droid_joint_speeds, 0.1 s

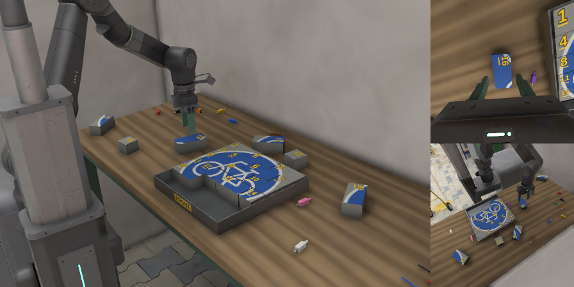R joints 68 40 83 0 57 33, 194 -500 933, 0 0 -100, -98 18 0, 60. Torso joints 456. Camera -1097 134 1555, 79 -44 -43, -52 -85 -7

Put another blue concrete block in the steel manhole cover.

[0.00, 0.17, 0.06, 0.00, -0.23, 0.00, 0.45, 0.001]
